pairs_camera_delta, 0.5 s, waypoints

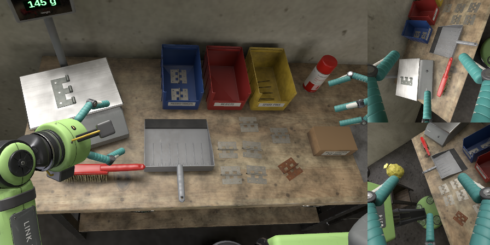R 350 -39 721, -86 24 45, -5 -92 39, 102. L -164 16 639, 38 -18 91, 69 71 -15, 102. Camera 1039, 11 -50 -86

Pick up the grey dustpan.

R: position x=+0 y=-1 z=-1 | L: position x=+42 y=+30 z=+105 rotation rx=+13.3 ry=-5.5 rz=-5.5
